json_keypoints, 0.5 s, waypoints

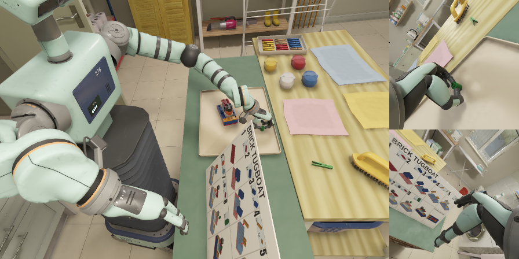R 429 -362 352, -1 0 -100, 100 0 -1, 81, tips 13 -10 103, 18 89 104, 3 90 105. L 633 190 12, 0 0 -100, -98 -20 0, 5, tips 14 -26 90, 15 -51 91, 5 -36 62. Base. Camera 570 -483 748, -23 64 -74, 97 22 -11
{"right": {"points": [429.9, -362.3, 472.2, 379.0, -362.1, 352.4, 479.6, -362.1, 351.9], "thumb": [12.6, -10.3, 103.3], "index": [17.8, 89.0, 104.3], "middle": [3.4, 89.6, 105.3]}, "left": {"points": [633.1, 189.4, 131.5, 620.8, 187.3, 11.5, 645.6, 192.3, 11.6], "thumb": [14.4, -25.7, 90.1], "index": [15.0, -51.0, 91.1], "middle": [5.1, -36.3, 61.8]}, "base": [0.0, 0.0, 0.000]}

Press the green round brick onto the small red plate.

{"right": {"points": [429.8, -362.3, 472.2, 379.0, -362.0, 352.4, 479.6, -362.0, 351.9]}, "left": {"points": [628.5, 191.3, 152.8, 618.8, 189.6, 32.8, 638.3, 193.8, 32.8], "thumb": [15.6, -35.5, 86.7], "index": [16.5, -42.4, 87.6], "middle": [5.1, -36.3, 56.0]}, "base": [0.0, -0.1, 0.000]}
